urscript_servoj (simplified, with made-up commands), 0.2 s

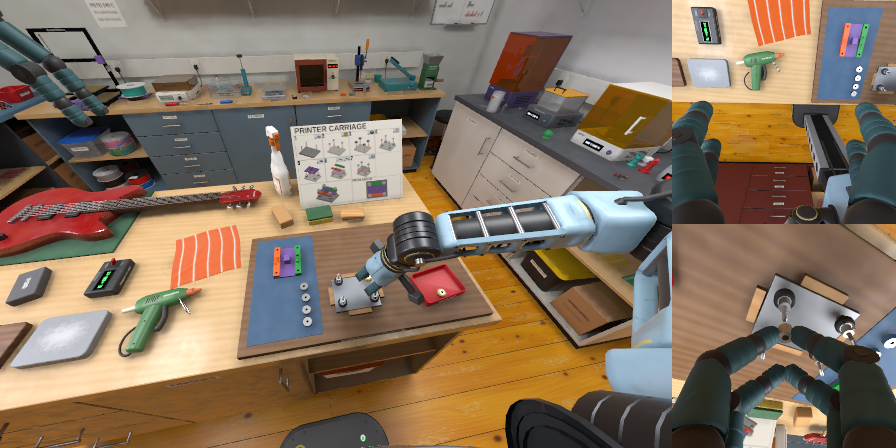R joints 105 58 -117 134 -109 64 145, 402 -153 967, 27 12 -96, -42 91 0, 6, tips 18 -10 131, 19 12 130, -19 6 128, -19 -5 128. L joints 153 29 -139 59 -42 111 -75, 476 303 1351, 0 0 -100, 0 -100 0, 112, tips 19 66 131, 19 -66 131, -19 -66 131, -19 66 131. Torso joints 745. Base. Head -10 45. Camera 134 -14 1448, 69 -12 -71, -17 -98 0
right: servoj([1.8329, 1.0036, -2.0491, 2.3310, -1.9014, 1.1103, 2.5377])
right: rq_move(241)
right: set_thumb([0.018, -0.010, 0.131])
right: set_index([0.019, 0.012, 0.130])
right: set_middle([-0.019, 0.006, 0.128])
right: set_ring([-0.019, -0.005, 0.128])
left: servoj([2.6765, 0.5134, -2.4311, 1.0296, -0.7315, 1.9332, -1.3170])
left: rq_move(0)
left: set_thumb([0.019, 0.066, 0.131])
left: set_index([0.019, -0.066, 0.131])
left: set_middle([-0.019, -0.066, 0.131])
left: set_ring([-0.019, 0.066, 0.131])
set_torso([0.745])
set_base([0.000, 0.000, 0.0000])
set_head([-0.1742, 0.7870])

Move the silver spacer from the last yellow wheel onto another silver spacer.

right: servoj([1.8107, 1.0026, -2.0624, 2.3282, -1.9357, 1.0961, 2.5477])
right: rq_move(255)
right: set_thumb([0.018, 0.000, 0.126])
right: set_index([0.019, -0.004, 0.123])
right: set_middle([-0.019, -0.003, 0.124])
right: set_ring([-0.019, 0.004, 0.124])
set_base([0.000, 0.000, -0.0001])
